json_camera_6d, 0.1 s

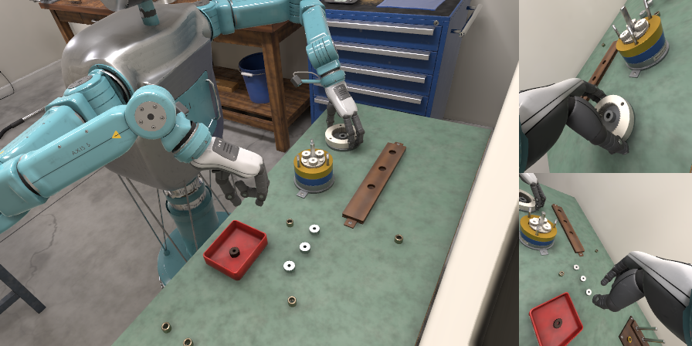R -21 46 621, 14 75 65, 98 -2 -19, 13, tips 15 27 124, 16 67 126, 7 43 74. L 225 -104 966, 14 75 65, -46 -53 71, 89, tips 15 7 124, 24 -97 125, 6 -97 125. Base. Camera 606, -14 -75 -65
{"right": {"position": [-0.021, 0.046, 0.621], "rotation": [0.131, -0.664, 0.736, 0.982, -0.016, -0.189], "gripper": 0.013, "thumb": [0.015, 0.027, 0.124], "index": [0.016, 0.067, 0.126], "middle": [0.007, 0.043, 0.074]}, "left": {"position": [0.225, -0.104, 0.966], "rotation": [-0.877, 0.400, -0.265, -0.458, -0.532, 0.712], "gripper": 0.089, "thumb": [0.015, 0.007, 0.124], "index": [0.024, -0.097, 0.125], "middle": [0.006, -0.097, 0.125]}, "base": [0.000, 0.000, 0.000]}

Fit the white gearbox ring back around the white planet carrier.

{"right": {"position": [-0.021, 0.046, 0.622], "rotation": [0.131, -0.664, 0.736, 0.982, -0.016, -0.189], "gripper": 0.013, "thumb": [0.015, 0.027, 0.124], "index": [0.016, 0.066, 0.126], "middle": [0.007, 0.043, 0.074]}, "left": {"position": [0.225, -0.105, 0.966], "rotation": [-0.877, 0.400, -0.265, -0.458, -0.532, 0.712], "gripper": 0.070, "thumb": [0.016, -0.023, 0.125], "index": [0.023, -0.081, 0.126], "middle": [0.006, -0.084, 0.125]}, "base": [0.000, 0.000, 0.000]}
